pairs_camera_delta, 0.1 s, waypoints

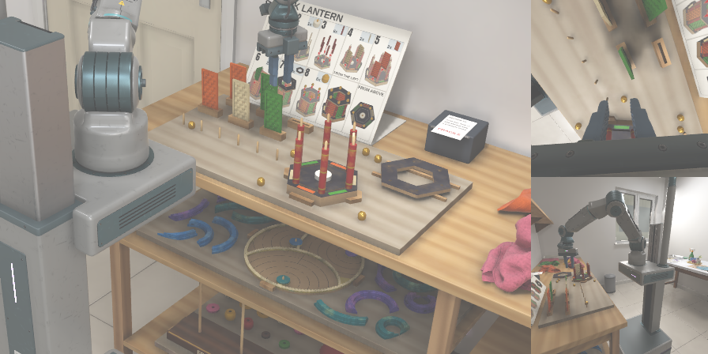R 35 -231 2086, -4 87 50, 84 -24 49, 28. Base. Camera 1027, 5 -87 -50

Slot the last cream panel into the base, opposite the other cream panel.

position x=-18 y=-9 z=+20 rotation rx=+0.3 ry=-3.7 rz=-1.8 | base forward=+0 left=+0 turn_left=+0.0
